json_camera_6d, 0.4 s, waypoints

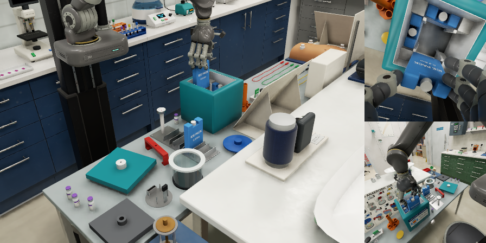R 102 -283 1581, 4 85 52, -48 47 -74, 67, tips 0 -50 176, 30 40 178, 0 40 178, -30 53 178. Camera 868, -4 -86 -52
{"arm": {"position": [0.102, -0.283, 1.581], "rotation": [0.874, 0.222, -0.433, -0.485, 0.471, -0.737], "gripper": 0.067, "thumb": [0.000, -0.050, 0.176], "index": [0.030, 0.040, 0.178], "middle": [0.000, 0.040, 0.178], "ring": [-0.030, 0.053, 0.178]}}

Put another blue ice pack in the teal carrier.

{"arm": {"position": [0.105, -0.227, 1.615], "rotation": [0.874, 0.222, -0.433, -0.485, 0.472, -0.736], "gripper": 0.052, "thumb": [0.000, -0.043, 0.175], "index": [0.030, 0.040, 0.178], "middle": [0.000, 0.039, 0.177], "ring": [-0.030, 0.042, 0.177]}}
